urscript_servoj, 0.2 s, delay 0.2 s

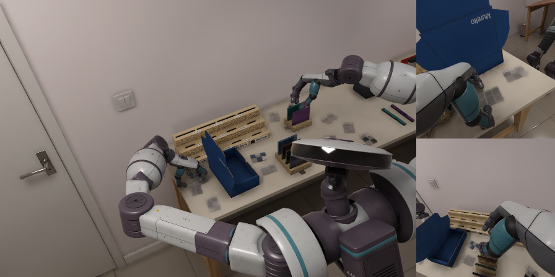R joints 129 76 -82 121 92 -56 61, 658 -236 344, 0 57 -82, 100 -1 0, 32, tips 21 32 153, 30 84 154, 6 84 154. L joints 115 46 -102 74 132 -76 -74, 742 255 23, -23 3 -97, 12 99 0, 32, tips 24 -22 137, 24 -94 139, 8 -55 93. Torso joints 421. Base. Camera -408 534 1361, 70 -23 -67, -41 -91 -11
servoj([2.2501, 1.3226, -1.4375, 2.1146, 1.6094, -0.9736, 1.0674]) # right
rq_move(186) # right
set_thumb([0.021, 0.032, 0.153]) # right
set_index([0.030, 0.084, 0.154]) # right
set_middle([0.006, 0.084, 0.154]) # right
servoj([2.0136, 0.7990, -1.7841, 1.2881, 2.3070, -1.3324, -1.2971]) # left
rq_move(186) # left
set_thumb([0.024, -0.022, 0.137]) # left
set_index([0.024, -0.094, 0.139]) # left
set_middle([0.008, -0.055, 0.093]) # left
set_torso([0.421])
set_base([0.000, 0.000, 0.0000])

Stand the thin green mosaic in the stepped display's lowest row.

set_thumb([0.022, 0.031, 0.153]) # right
set_index([0.030, 0.085, 0.155]) # right
set_middle([0.005, 0.084, 0.154]) # right
servoj([2.0055, 0.8116, -1.7836, 1.3167, 2.2983, -1.3109, -1.2811]) # left
rq_move(187) # left
set_thumb([0.023, -0.022, 0.137]) # left
set_index([0.023, -0.094, 0.139]) # left
set_base([0.000, 0.000, -0.0001])
